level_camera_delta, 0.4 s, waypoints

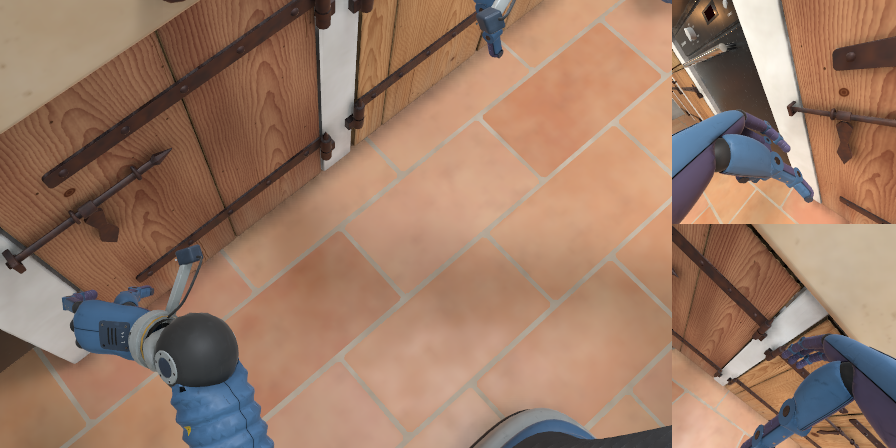R 147 734 539, 0 100 0, -65 0 76, 116, tips 15 -27 139, 23 111 142, 6 111 142, -11 111 137. L -284 923 236, -20 85 48, 98 16 11, 34, tips 15 -5 144, 15 -75 142, 6 -35 79, -8 -32 69. Camera 1427, 0 94 34, 100 0 0

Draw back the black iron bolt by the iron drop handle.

R527500522500500500500 L498544542518470499499t499499500i500498500m500501501r500500501
